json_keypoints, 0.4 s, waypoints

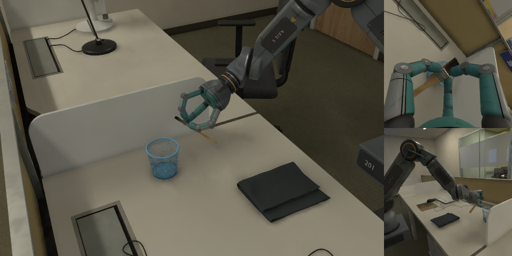R 657 -281 176, 90 14 -42, 24 -95 20, 22, tips 0 -23 133, 11 7 128, -19 11 133. Camera 983 522 758, -33 -75 -57, -91 42 -4
{"arm": {"points": [549.4, -298.4, 226.2, 651.9, -261.3, 171.7, 662.2, -301.5, 180.2], "thumb": [0.0, -22.9, 132.9], "index": [10.5, 6.6, 128.3], "middle": [-19.1, 11.1, 133.2]}}

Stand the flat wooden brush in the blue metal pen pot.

{"arm": {"points": [577.9, -293.5, 230.8, 696.2, -288.4, 207.3, 696.1, -313.9, 217.3], "thumb": [0.0, -16.0, 129.0], "index": [10.6, 5.6, 128.4], "middle": [-13.1, 2.1, 128.2]}}
